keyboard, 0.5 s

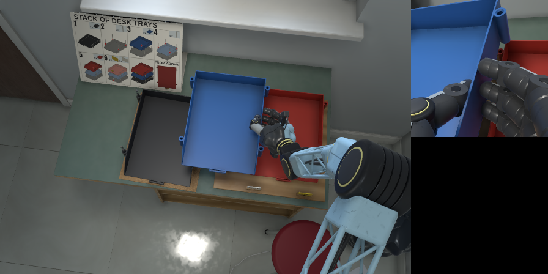R 198 1322 535, -27 61 75, 94 32 8, 0, tips 0 -13 176, 30 7 177, 0 10 178, -30 13 178. Camera 1522, 0 94 34, 100 0 0

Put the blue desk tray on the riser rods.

> a104 s3 e1
